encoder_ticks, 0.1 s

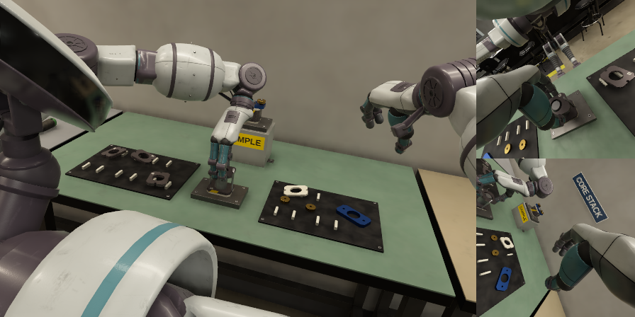R joints -14 96 74 116 88 -49 -14, 717 -421 1143, 55 -14 -82, 66 68 32, 68, tips 21 14 153, 34 102 155, 9 102 155. L joints 140 13 -105 69 140 -104 -120, 728 -41 947, -2 -2 -100, 100 7 -2, 51, tips 22 -22 153, 29 -94 155, 6 -94 155. Torso joints 287. Base. Camera -98 -341 1412, 86 27 -44, 34 -94 9
1892,3140,2888,3367,3044,1487,1894,68,21,14,153,34,102,155,9,102,155,3643,2191,849,2831,3646,867,680,51,22,-22,153,29,-94,155,6,-94,155,287,0,0,2048

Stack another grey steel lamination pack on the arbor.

1892,3140,2888,3368,3043,1487,1894,69,21,14,153,34,102,155,9,102,155,3636,2193,844,2835,3642,876,676,36,23,-34,152,30,-86,154,6,-89,154,287,0,0,2048
